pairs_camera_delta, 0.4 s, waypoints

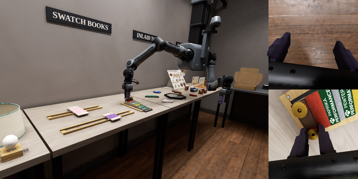R -62 71 1248, -7 98 20, 50 20 -84, 25. L 807 114 1312, -6 98 20, 83 -6 55, 94. Base. Camera 382, 6 -98 -20

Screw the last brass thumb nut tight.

R: position x=+0 y=+0 z=+0 rotation rx=-1.4 ry=+22.5 rz=+4.6 grip=-11
